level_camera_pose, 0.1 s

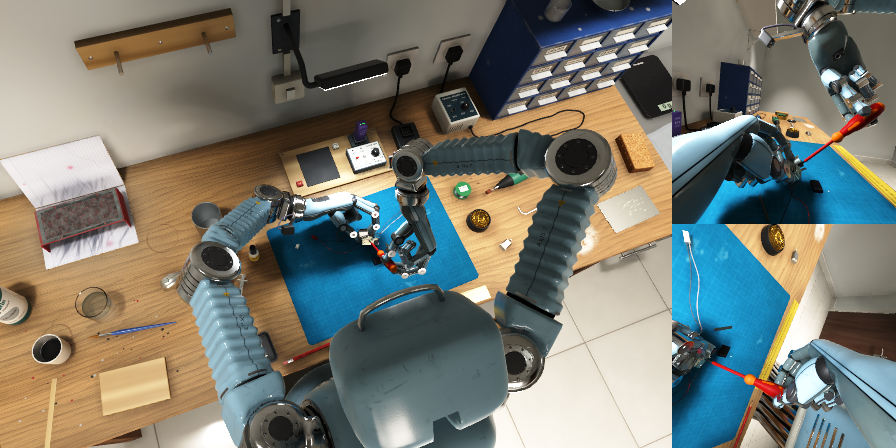R 206 1037 322, -69 57 -45, 73 53 -43, 14, tips 15 72 127, 24 103 127, 7 104 127, -10 65 57, -22 62 51. L 157 1135 424, 51 64 -58, -84 20 -51, 16, tips 14 -73 127, 27 -104 127, 8 -107 128, -9 -64 58, -22 -62 51. Camera 1187, 7 93 36, 100 -8 0
R551759330431557455573553457014t500500500i500500500m500500500r500500500l500500500 L539784356551564442416520449016t500500500i500500500m500500500r500500500l500500500

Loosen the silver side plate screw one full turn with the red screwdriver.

R551760330421547462561559447001t502515495i499490497m499491497l501500500 L540784356551564442416520449001t503484494i498509498m499511497l501500500
